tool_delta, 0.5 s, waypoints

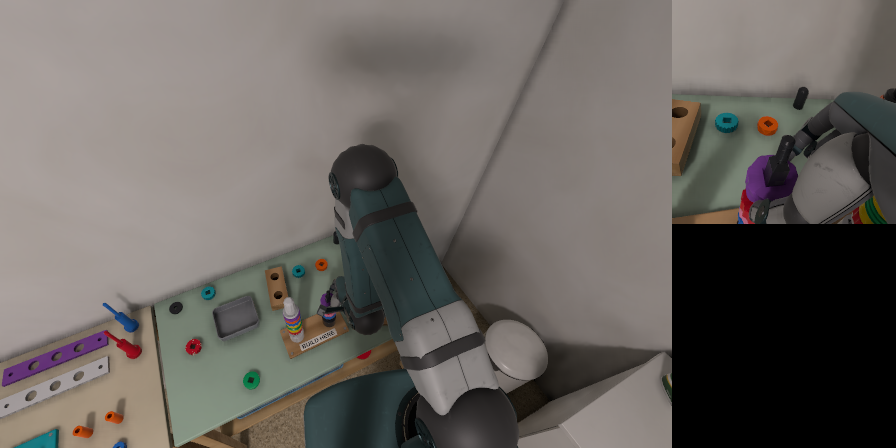R -18 869 419, -43 90 6, 15 0 99, 25, tips 15 19 125, 15 74 125, 6 45 62. Base. Camera 1033, 0 78 63, 100 0 0

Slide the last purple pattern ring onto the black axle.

R491500518500500500499t500499500i500501500m500500500 B500500500
